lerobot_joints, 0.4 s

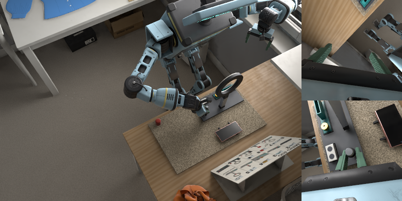R joints 122 60 -105 115 -75 47 -37, 475 -175 836, 8 57 -81, 99 -13 0, 23. L joints 142 59 -77 132 -61 104 -162, 342 239 1040, 0 0 -100, -86 -50 0, 110. Torso joints 350. Base. Camera 1033 -762 2267, -47 20 -86, 48 88 -5
{"right_j1.pos": 121.8, "right_j2.pos": 59.7, "right_j3.pos": -104.7, "right_j4.pos": 115.0, "right_j5.pos": -75.0, "right_j6.pos": 46.5, "right_j7.pos": -36.8, "right_grip.pos": 21, "left_j1.pos": 141.9, "left_j2.pos": 58.8, "left_j3.pos": -77.5, "left_j4.pos": 132.0, "left_j5.pos": -61.0, "left_j6.pos": 104.3, "left_j7.pos": -161.7, "left_grip.pos": 100, "t1.pos": 350.1, "forward.pos": 0.0, "left.pos": 0.0, "turn_left.pos": 0.0}

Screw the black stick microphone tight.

{"right_j1.pos": 126.0, "right_j2.pos": 61.3, "right_j3.pos": -111.1, "right_j4.pos": 126.1, "right_j5.pos": -106.3, "right_j6.pos": 40.6, "right_j7.pos": 13.6, "right_grip.pos": 0, "left_j1.pos": 141.8, "left_j2.pos": 58.8, "left_j3.pos": -77.6, "left_j4.pos": 132.0, "left_j5.pos": -61.2, "left_j6.pos": 104.3, "left_j7.pos": -161.8, "left_grip.pos": 100, "t1.pos": 350.8, "forward.pos": 0.1, "left.pos": 0.1, "turn_left.pos": 0.0}
